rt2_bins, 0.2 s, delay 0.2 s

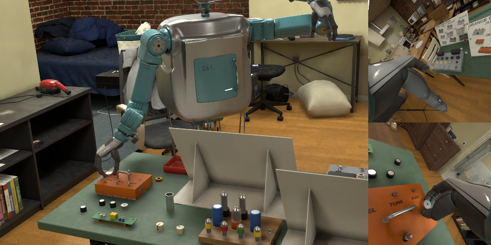R 274 -545 61, 0 0 -100, -25 -97 0, 21, tips 15 28 124, 24 64 125, 6 64 125. L 415 315 493, 0 0 -100, -100 0 0, 96, tips 15 12 123, 21 -106 124, 4 -106 125. Base. Camera 1996 -953 807, -88 37 -31, 41 91 -6

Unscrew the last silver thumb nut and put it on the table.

0 128 128 128 128 128 153 213 128 130 127 127 126 128 128 127 128 128 128 128 128 128 128 0 128 128 128 128 128 128 128 128 128 128 128 128
